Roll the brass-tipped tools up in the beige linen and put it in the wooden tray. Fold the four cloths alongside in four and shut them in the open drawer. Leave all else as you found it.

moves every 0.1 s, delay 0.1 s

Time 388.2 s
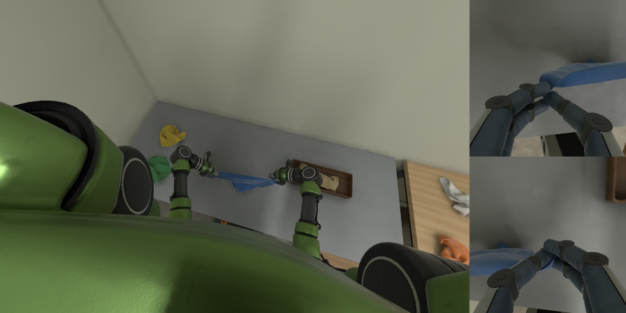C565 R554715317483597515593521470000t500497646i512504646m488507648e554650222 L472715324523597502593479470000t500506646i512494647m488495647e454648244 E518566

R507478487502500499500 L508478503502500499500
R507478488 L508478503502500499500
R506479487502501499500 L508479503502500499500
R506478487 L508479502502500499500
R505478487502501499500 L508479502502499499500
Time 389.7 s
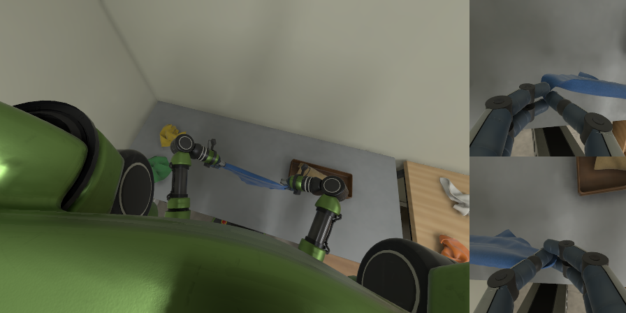C565 R560690303485597522593521470000t500497646i512504646m488507648e545648209 L482690328525596509593479470000t500506646i512494647m488495647e452648242 E518566

L501497500501500500500
L500499499
hold
hold
hold
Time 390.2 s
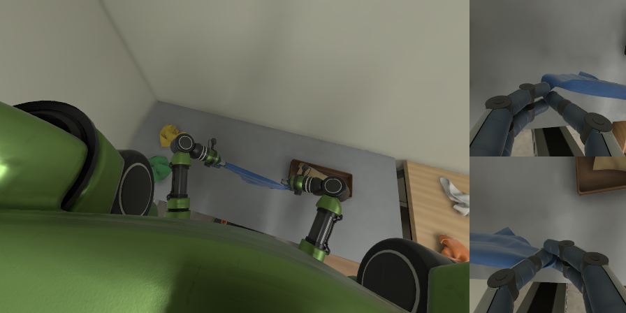C565 R561690302485597522593521470000t500497646i512504646m488507648e545647209 L482689328525596510593479470000t500506646i512494647m488495647e452648242 E518566

hold
hold
hold
hold
hold
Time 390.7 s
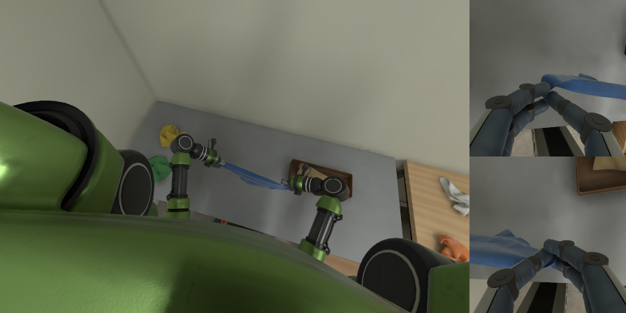C565 R561690302485597522593521470000t500497646i512504646m488507648e545648209 L482689328525596510593479470000t500506646i512494647m488495647e452648242 E518566

hold
hold
R500500501 L500500502
R501500504 L501500504
R502501509 L503501509
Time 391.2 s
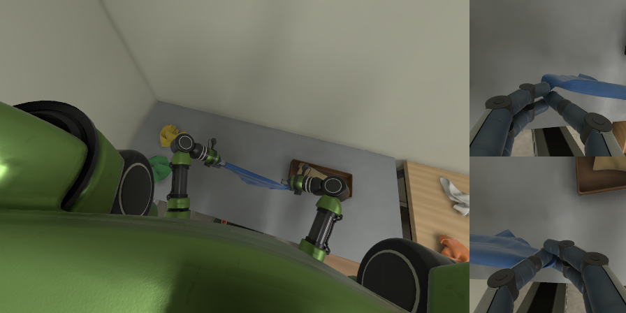C565 R561690303485597522593521470000t500497646i512504646m488507648e545648209 L482689328525596510593479470000t500506646i512494647m488495647e452648242 E518566

R504501514501500499500 L504502514500500501500
R505502519 L505503520
R506503523500501499500 L506503523
R507504525500501499500 L507504525501500501500
R507505525500500499500 L507505525
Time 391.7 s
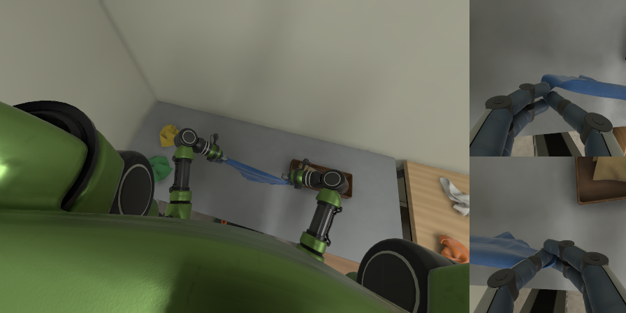C565 R563691311487597522593520470000t500497646i512504646m488507648e550649216 L484691336524597510593480470000t500506646i512494647m488495647e451650250 E518566

R506506524500500498500 L506506525501499502500
R505506524 L506507524
R505507524500500498500 L506508523501500502500
R506509522500500498500 L506510522501500502500
R505513520500500497500 L505513520501500502500
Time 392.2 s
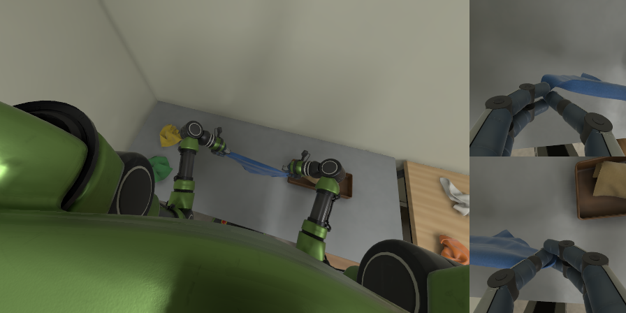C565 R565693320489597521594518470000t500497646i512504646m488507648e553650223 L487693346522597511594482470000t500506646i512494647m488495647e451650258 E518566

R504516517 L504516517501500503500
R501519509500500497500 L502519509501500503500
R499520500500500497500 L500520499501500503500
R496519490500500497500 L497520490
R495518483 L495518483501500502500
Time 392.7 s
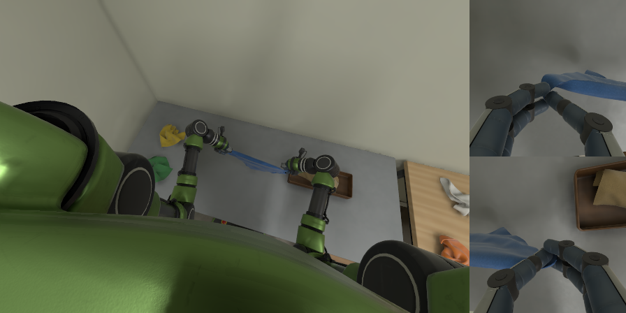C565 R566701325493598521594514469000t500497646i512504646m488507648e555651227 L488701350518598512594486470000t500506646i512494647m488495647e451651263 E518566

R494516479500500498500 L493516479
R494515478 L493515478501500502500
R493515478 L493515478
R493516479499500499500 L494516479
R494517480 L494517480501499501500
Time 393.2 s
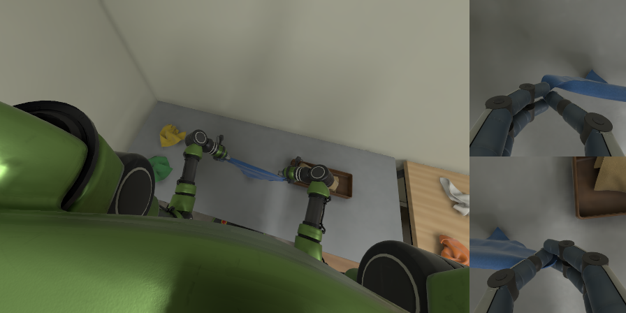C565 R564708317495598521594512469000t500497646i512504646m488507648e553650221 L485708343516598513595489470000t500506646i512494647m488495647e451650256 E518566

R494518480500500499500 L494518481
R494519481500500499500 L494519480501500501500
R494520481 L494519481
R494520482500500499500 L494520481500500501500
R494520482500500499500 L494520483500500501500
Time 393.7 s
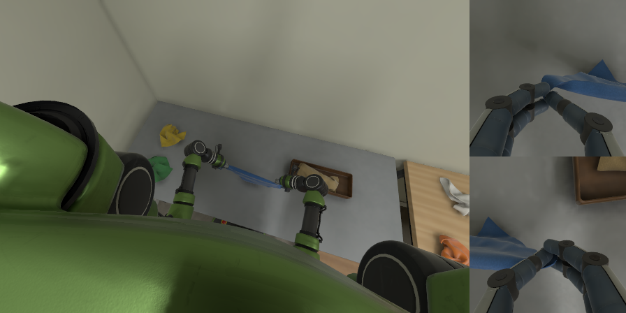C565 R561717309496598520595510469000t500497646i512504646m488507648e550649213 L483717334514598514595490470000t500506646i512494647m488495647e450649248 E518566

R494520483 L495520482
R494520483500500499500 L495520483500500501500
R494520482 L495521483
R495520482500500499500 L494521483501500501500
R495520483 L494521483
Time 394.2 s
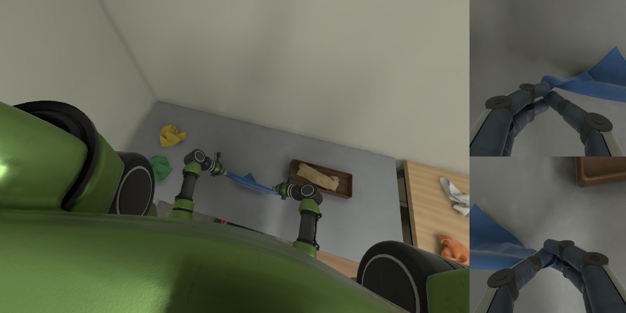C565 R559726302497598520595509469000t500497646i512504646m488507648e548648208 L480726328513598514595491470000t500506646i512494647m488495647e450648243 E518566

R495521483500500499500 L494520483501500501500
R495521483 L495520482
R494521482499500499500 L495520483500500501500
R494520482 L495520483
R494520482 L494520482
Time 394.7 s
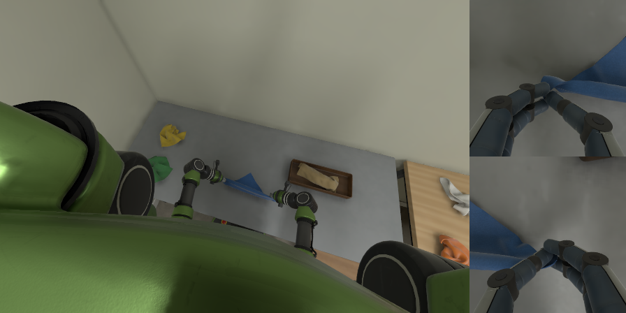C565 R557734296498598519595508469000t500497646i512504646m488507648e547647205 L478734321512598514595492470000t500506646i512494647m488495647e450647240 E518566

R495519482 L494520482
R495519482 L495519482
R495517484 L495518483
R495516485 L495516485
R496512489 L496512488
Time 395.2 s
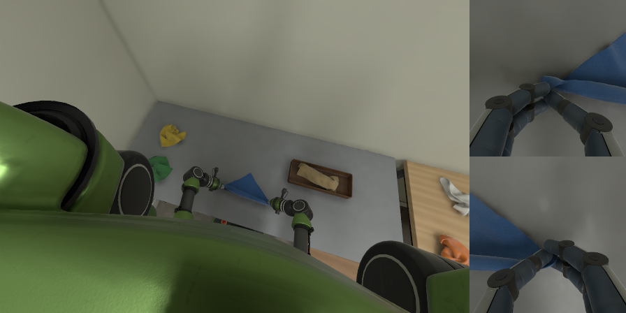C565 R555742289499598519595507469000t500497646i512504646m488507648e546646203 L476742314512598514595493470000t500506646i512494647m488495647e451646237 E518566

R497508492 L498508492
R499504496
hold
hold
hold
hold
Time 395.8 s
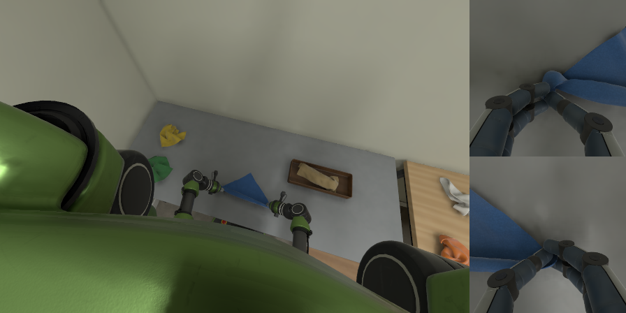C565 R554744286499598519595507469000t500497646i512504646m488507648e546645202 L475745312512598514595493470000t500506646i512494647m488495647e451646236 E518566

hold
hold
R499500500
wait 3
L500500500
hold
hold
Rm500491496
Rt500502497i500500499m500497498
Rt500489499i500510500m500507499
Rt500481499i500517500m500514499
Rt500480501i500516501m500515500
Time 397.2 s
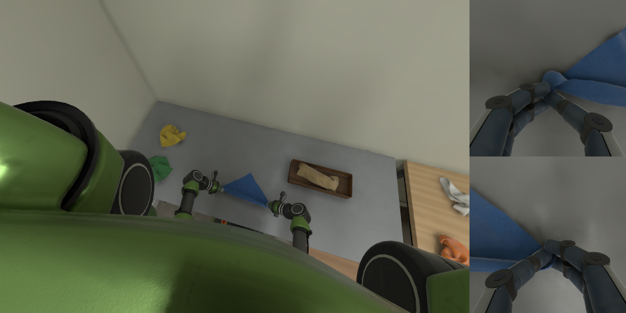C565 R554744286499598519595507469000t500492645i512508646m488509646e546645202 L475745312512598514595493470000t500506646i512494647m488495647e451646236 E518566

Rt500488500
Rt500495500m500505500
Rt500499500i500502500m500501500
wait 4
R500499500
R501496500
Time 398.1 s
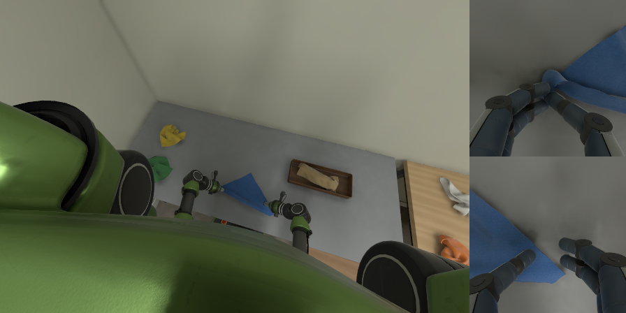C565 R554744286499598519595507469028t500477645i512522647m488522647e546645202 L475745312512598514595493470000t500506646i512494647m488495647e451646236 E518566

R502492499
R503485499
R504479499
R503473499
R502471499
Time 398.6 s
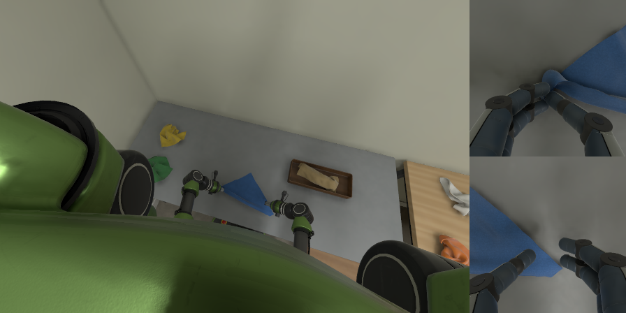C565 R555738286499598519595507469028t500477645i512522647m488522647e544644199 L475745312512598514595493470000t500506646i512494647m488495647e451646236 E518566

R500479499
hold
R500496500
hold
hold
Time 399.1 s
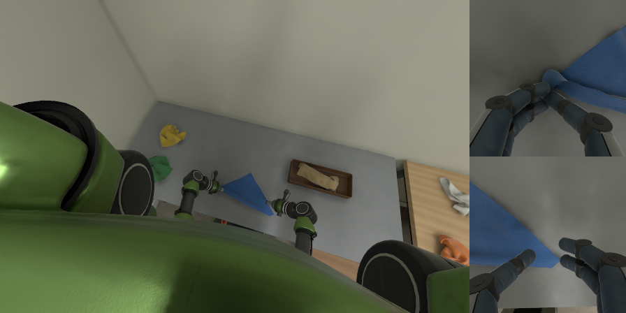C565 R555733286499598519595507469028t500477645i512522647m488522647e543643197 L475745312512598514595493470000t500506646i512494647m488495647e451646236 E518566

hold
R499499503
R497498507
R494496515499500499500
R491494523498500499500
R487492530497499499500
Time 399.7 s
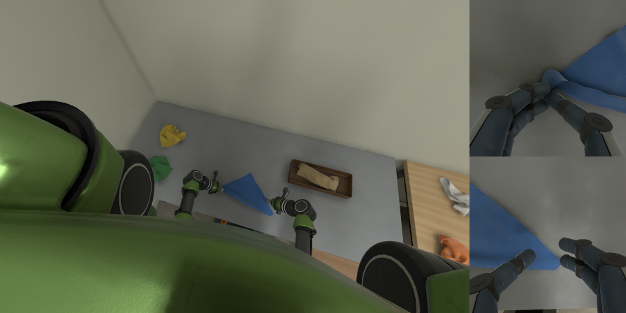C565 R554732289499598518595507469028t500477645i512522647m488522647e545644198 L475745312512598514595493470000t500506646i512494647m488495647e451646236 E518566

R484492535496499500500
R482494538496500500500
R481495539496500500500
R480497538496500500500
R480498538496500500500
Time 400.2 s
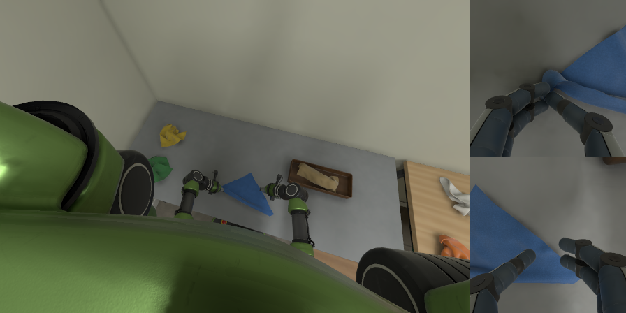C565 R546729305500599512595504469028t500477645i512522647m488522647e555649211 L475745312512598514595493470000t500506646i512494647m488495647e451646236 E518566

R479501537496500500500
R478503536496500500500
R477505536496500500500
R477507535496500500500
R477509535496500500500
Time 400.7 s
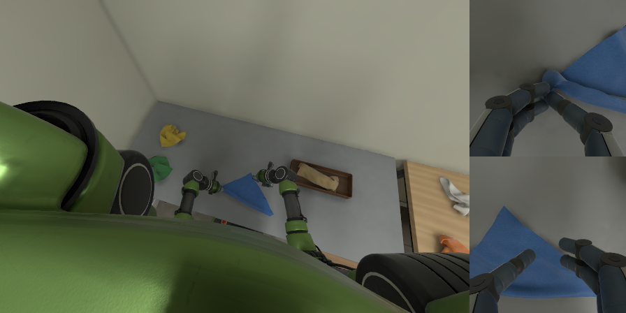C565 R538731319501600506595501469028t500477645i512522647m488522647e557651225 L475745312512598514595493470000t500506646i512494647m488495647e451646236 E518566

R477510533496500501500
R478511530497499501500
R480510525498500500500
R485509518498500500500
R490506512
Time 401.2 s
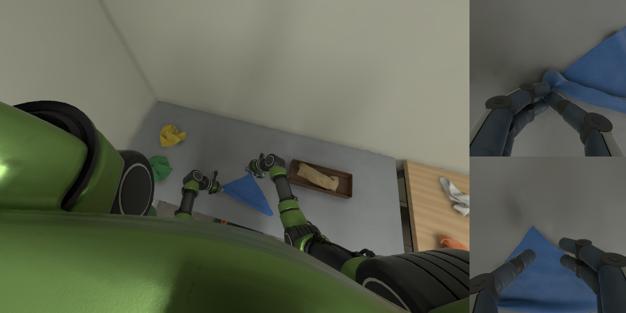C565 R529735332500600501595500469028t500477645i512522647m488522647e555650244 L475745312512598514595493470000t500506646i512494647m488495647e451646235 E518566

R494503506
hold
hold
hold
R500501499t500503500i500498500m500498500
R499503499t500505499i500495499m500496499
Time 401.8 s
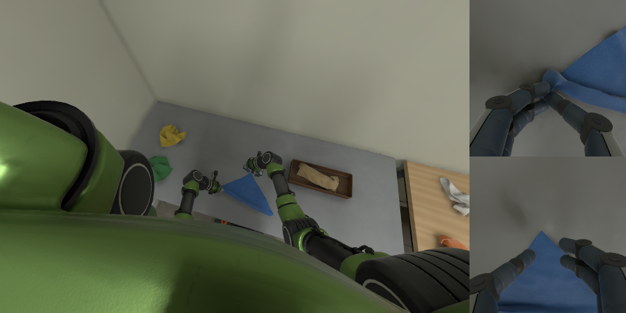C565 R527737334500600500595500469028t500477645i512522647m488522647e554649249 L475745312512598514595493470000t500506646i512494647m488495647e451646235 E518566

R498507498t500502500i500498500m500498500
R497511497t500507498i500494499m500494499
R496515496t500499500i500501500m500500501
R495517496m500501500
R495517497t500497501
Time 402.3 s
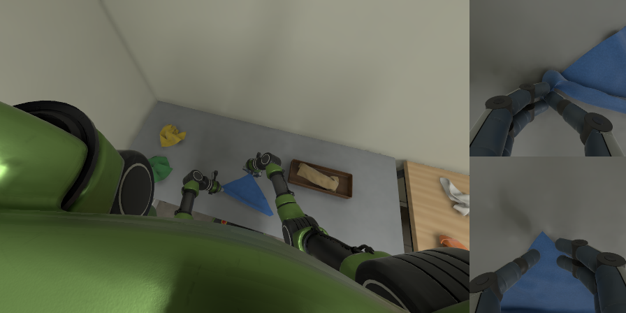C565 R526741334500600500595500469019t500482645i512518646m488518646e554648251 L475745312512598514595493470000t500506646i512494647m488495647e451646235 E518566

R496516496m500501500
R496512497
R497508498
hold
hold
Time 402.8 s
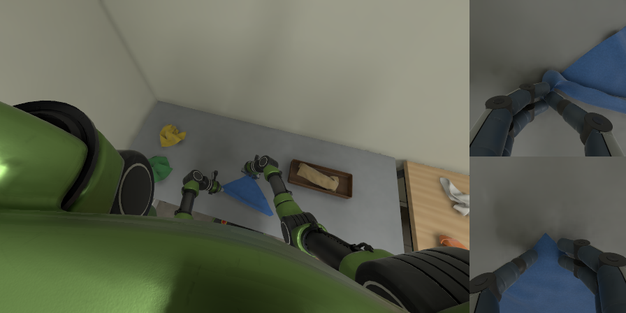C565 R524746333500600500595500469023t500479645i512520646m488519646e553648253 L475745312512598514595493470000t500506646i512494647m488495647e451646235 E518566

hold
hold
hold
R500499498
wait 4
R500500499
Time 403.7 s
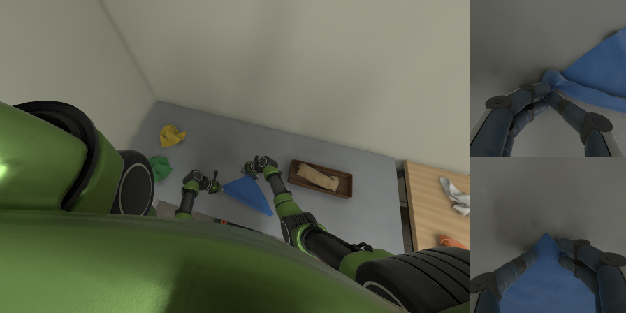C565 R524747333500600500595500469023t500479645i512520646m488519646e553648253 L475745312512598514595493470000t500506646i512494647m488495647e451646235 E518566

R500501499
R500502499
hold
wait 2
Rt500504500i500496500m500496500
Rm500495500
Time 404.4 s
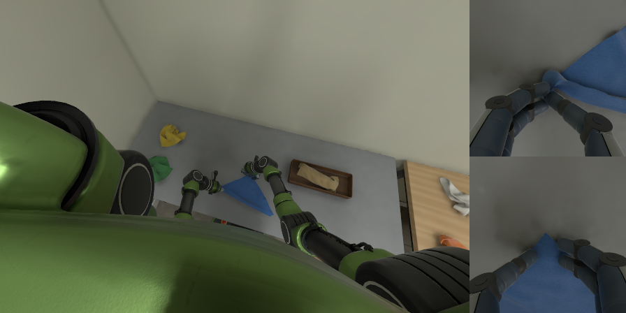C565 R524747333500600500595500469023t500480645i512520646m488519646e553648254 L475745312512598514595493470000t500506646i512494647m488495647e451646235 E518566

R500501499t500505500i500496500
Rt500505500i500495500m500495500
Rt500505500m500495500
Rt500505500i500495500
R500501499t500505500i500495500m500496500
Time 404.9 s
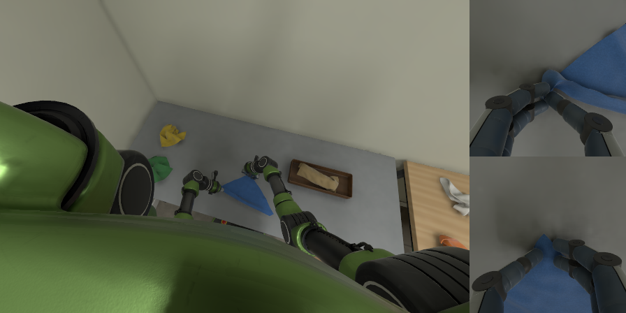C565 R524747333500600500595500469008t500487645i512513646m488512646e553648254 L475745312512598514595493470000t500506646i512494647m488495647e451646236 E518566

Rt500505500i500495500m500496500
Rt500505500i500495500m500496500
Rt500505500i500495500m500496501
Rt500505500i500495500m500496501
Rt500505500i500495500m500496500
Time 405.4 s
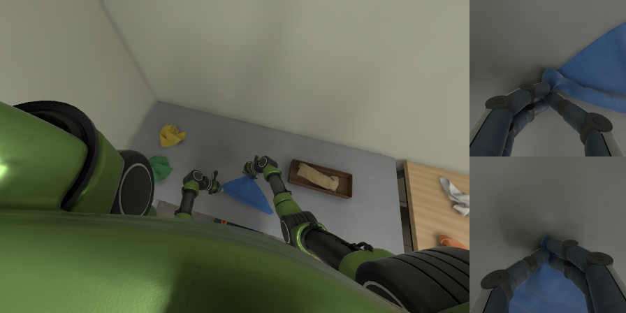C565 R524747333500600500595500469000t500494645i512507647m488506646e553648254 L475745312512598514595493470000t500506646i512494647m488495647e451646236 E518566

Ri500494500m500495500
Rt500502499i500498499m500499500
R501502498t500506497i500495497m500495498
Rt500510495i500492496m500493497 L500500500
R500501498t500511495i500491496m500492497
hold
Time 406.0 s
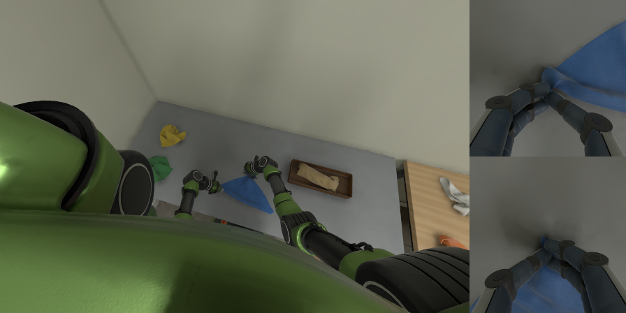C565 R524747333500600500595500469000t500496646i512505647m488504646e553648254 L475745312512598514595493470000t500506646i512494647m488495647e451646236 E518566

Rt500509496
R500501499
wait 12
R500497498
R499495497
R498490495
R497485495500499501500
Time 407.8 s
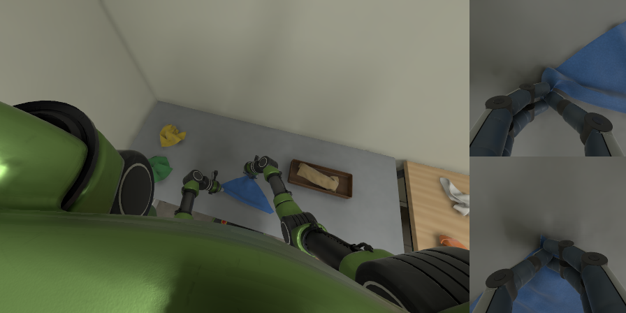C565 R524747332500600500595500469000t500497645i512504647m488503647e553648253 L475745312512598514595493470000t500506646i512494647m488495647e451646236 E518566

R497481494
R497481494
R498484494
R499487496t500499500i500501500m500501500
R499492497t500498500
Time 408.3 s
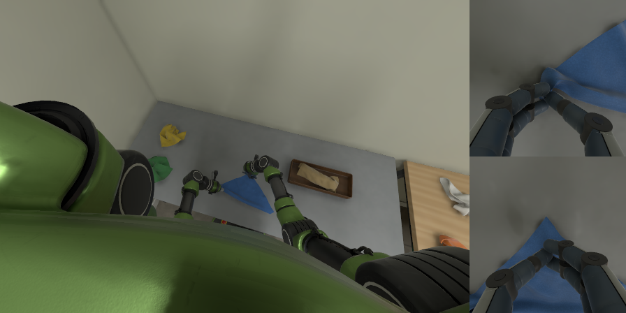C565 R523740331499600500595501470000t500497645i512504647m488503647e554649248 L475745312512598514595493470000t500506646i512494647m488495647e451646236 E518566

hold
Rt500501499i500498499m500498499
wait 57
R500500499
R500502500t500497500i500503500m500503500
R500504501500499499500t500488500i500511500m500512500
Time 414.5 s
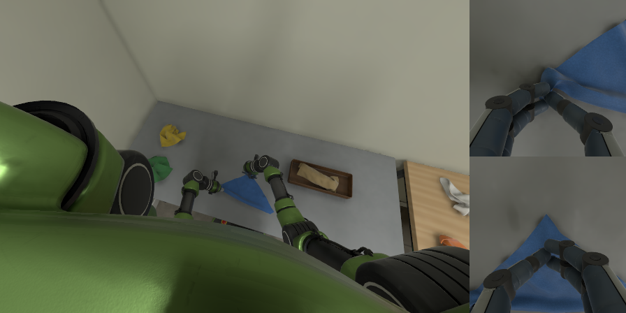C565 R523738330499600500595501470000t500495645i512504647m488504647e554649246 L475745312512598514595493470000t500506646i512494647m488495647e451646236 E518566

R500506503500498499500t500482500i500518500m500518500
R500509503t500484500i500516500m500516500
R500511502500498500500
R500513500m500505500
R500512500
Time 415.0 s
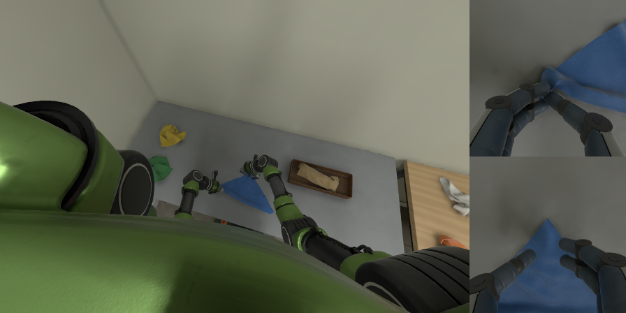C565 R523742331500600500596500472028t500476645i512522647m488522647e553649250 L475745312512598514595493470000t500506646i512494647m488495647e451646236 E518566

R500512499
R500510499
R500508499
R500505500
hold
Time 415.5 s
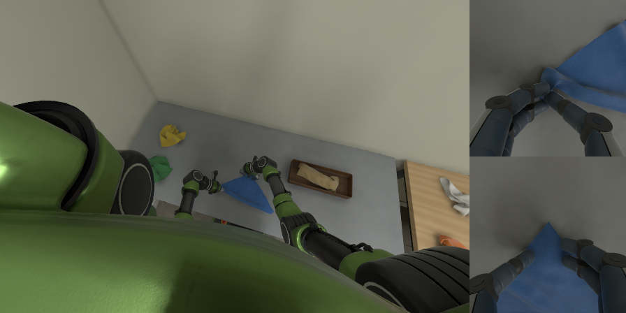C565 R523747332500600500596500472030t500476645i512523647m488524647e553648253 L475745312512598514595493470000t500506646i512494647m488495647e451646236 E518566

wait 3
R500500498
R500501498
hold
R500501499
R500501499
hold
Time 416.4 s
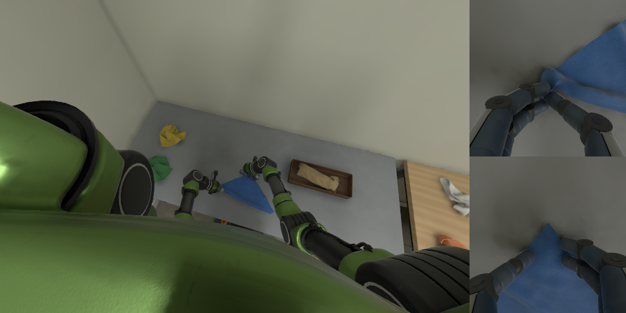C565 R523747332500600500596500472030t500476645i512523647m488523646e553648254 L475745312512598514595493470000t500506646i512494647m488495647e451646236 E518566

R500501499
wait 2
Rt500505500i500495500m500496501
hold
Ri500495500
R500502499t500505500i500495500m500495500
Rt500505500i500495500m500495500
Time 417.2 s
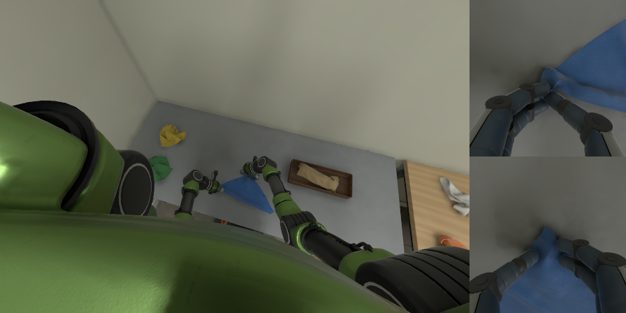C565 R523747332500600500596500472020t500481645i512518647m488519646e552648254 L475745312512598514595493470000t500506646i512494647m488495647e451646236 E518566

R500501499t500505500i500495500m500495500
Rt500505500i500495500m500496500
Rt500505500i500495500m500496500
Rt500505500i500495500m500496501
Rt500505500i500495500
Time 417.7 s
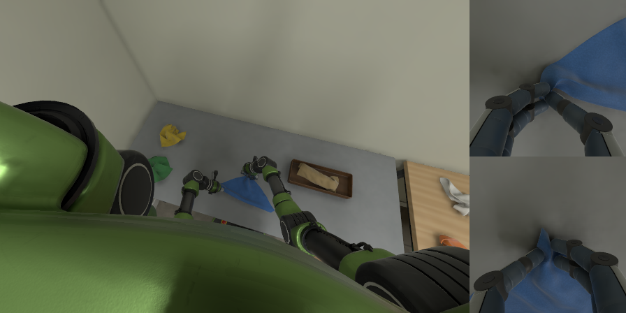C565 R523748332500600500596500472007t500488645i512511647m488513646e552648254 L475745312512598514595493470000t500506646i512494647m488495647e451646236 E518566

Rt500505500i500494500m500496501
R500502498t500505500i500494500m500495500
Rt500505500i500494499m500495500
Rt500506500i500493499m500495500
R500501498t500501499i500493499m500495500
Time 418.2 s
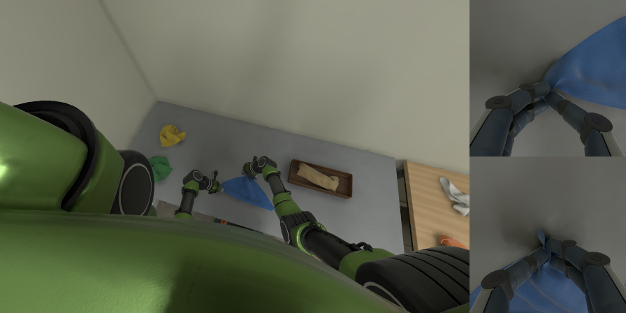C565 R523747332500600500596500472000t500492646i512507648m488508647e552648254 L475745312512598514595493470000t500506646i512494647m488495647e451646236 E518566

Ri500496499m500494500
Rt500507497i500494497m500496498
Rt500511496i500492496m500495497
Rt500514495i500491496m500494497
hold
Rt500512495
hold
Ri500490495
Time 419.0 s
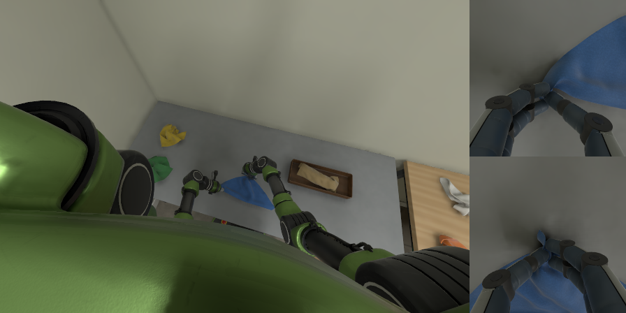C565 R523747332500600500596500472000t500493646i512506648m488507647e553648254 L475745312512598514595493470000t500506646i512494647m488495647e452646236 E518566

hold
R501502498
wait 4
R501501498
hold
hold
R501502499
hold
hold
hold
R501500498 L500499499
R502497496501501499500 L501498500500501501500
R504491494501502499500 L501496500500503501500
R506486492501504499500 L502495500501505501500
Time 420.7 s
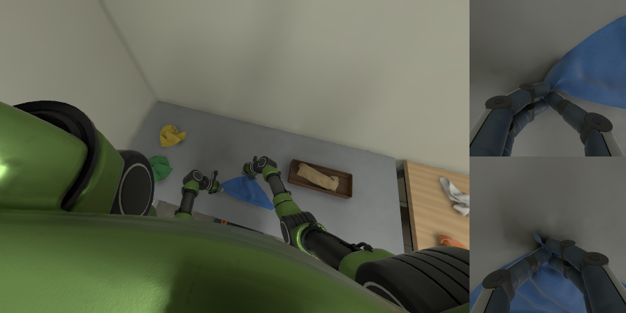C565 R523747332500600500596500472000t500493646i512506648m488507647e553648253 L475745312512598514595493469000t500506646i512494647m488495647e451646236 E518566

R507481492502504499500 L502494500501506501500
R507480491502505499500 L502494499501507501500
R507480491502505499500 L502494500500507501500
R507481492501505500500 L502494501500506501500
R507481492501505500500 L503493501501506501500
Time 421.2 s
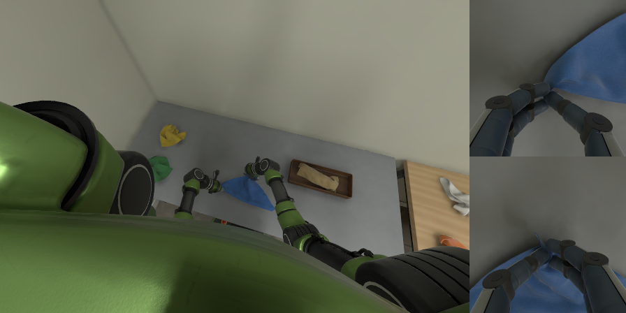C565 R526739328502600502594499466000t500493646i512506648m488507647e555650242 L476742312511598514592495461000t500506646i512494647m488495647e450646236 E518566

R507481491502505500500 L503493500501506501500
R507480491502504499500 L503494500501507501500
R507481491502504499500 L502494500500506501500
R505485493501503499500 L501495500500505501500
R503489495501503499500 L501496500
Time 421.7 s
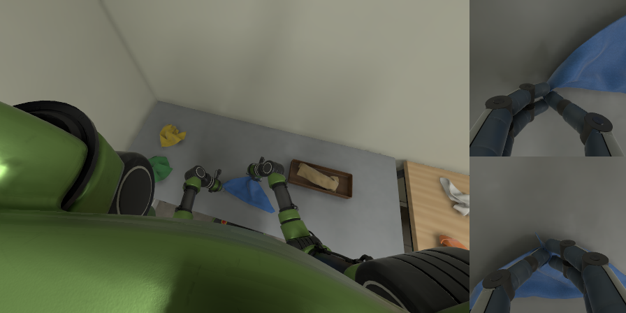C565 R529732325502600505592500460000t500493646i512506648m488507647e556651233 L477740313511598514588497453000t500506646i512494647m488495647e449647237 E518566

R502494497 L501498500500502500500
R501497498500501500500
hold
hold
hold
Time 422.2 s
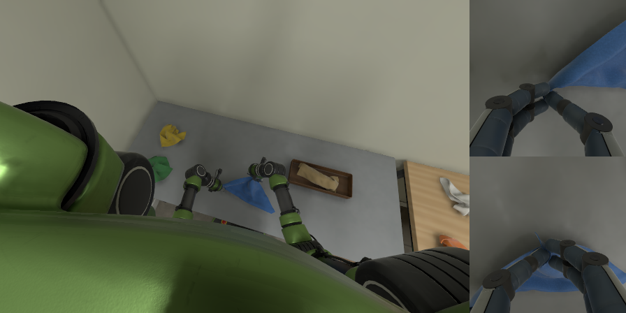C565 R530730324503600505591499458000t500493646i512506648m488507647e556651232 L478739313511598513587497450000t500506646i512494647m488495647e449647237 E518566

R501497499501500500500 L501497499501501500500
R503495498502501500500 L502494500502503501500
R506490496503502499500 L504488502504505501500
R509486494505503499500 L506483504506507502500
R511481493506504499500 L508477505509510502500
R513477493507505499500 L510474506510512503500
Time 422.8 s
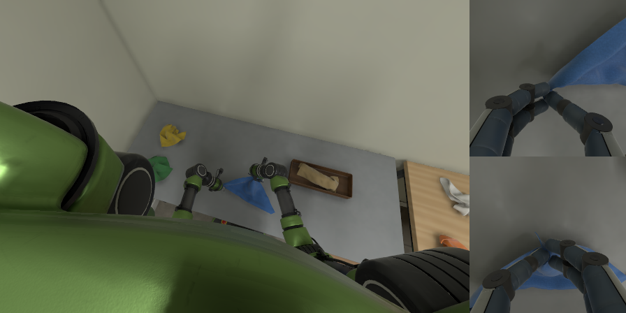C565 R532726323504600509590501456000t500493646i512506648m488507647e557651226 L479735314511598517584500445000t500506646i512494647m488495647e447646235 E518566

R514475492508506499500 L511472507510512503500
R514475492508506499500 L511471508510512503500
R513475493508506499500 L511471508510512503500
R513475494508505499500 L510470508510513503500
R513475494507505499500 L510470508510513503500
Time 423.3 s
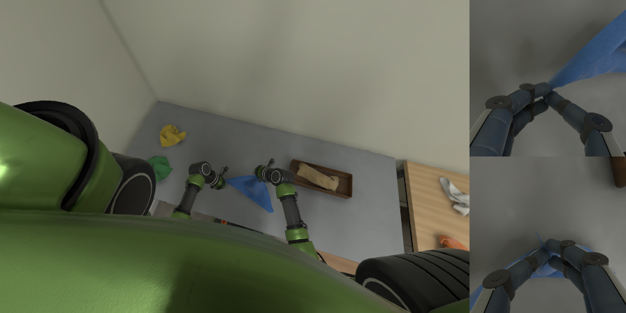C565 R537717321505598518586504449000t500493646i512506648m488507647e558650217 L483724318511595529574512434000t500506646i512494647m488495647e444645233 E518566

R512475494507505499500 L509470508510513503500
R511475494508505499500 L510471508510512503500
R510475495508505498500 L509471507510512503500
R510475495509505499500 L509471507510512503500
R510475495509505499500 L509470508510511504500
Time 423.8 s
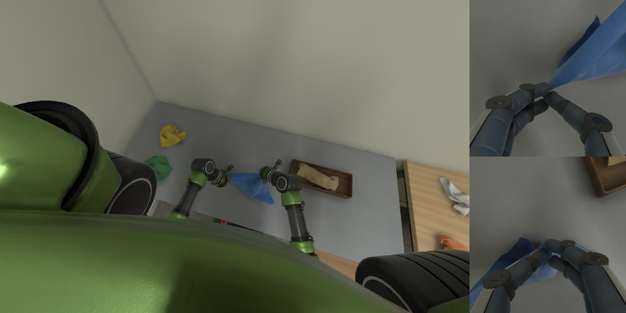C565 R542707319509596528582509444000t500493646i512506648m488507647e558648208 L487712321513591540560525424000t500506646i512494647m488495647e440644233 E518566

R509475495510505499500 L509470508510511505500
R509475495510505499500 L509470508510511505500
R509474496510505499500 L509470509510511505500
R509474496509505499500 L509470509510511505500
R508475496509504499500 L509470509510511505500
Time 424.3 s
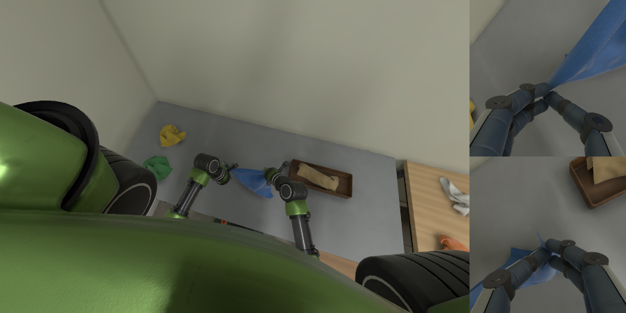C565 R546696318512591540578516440000t500493646i512506648m488507647e559645199 L491699325515585550545540420000t500506646i512494647m488495647e436644234 E518566

R507475497510504500500 L508471508510511505500i500507497
R507475497510504500500 L508471508510511505500
R507474496510505500500 L508470508510511505500
R507474496509505499500 L507470508510510505500
R506474497509504499500 L507470508510510505500
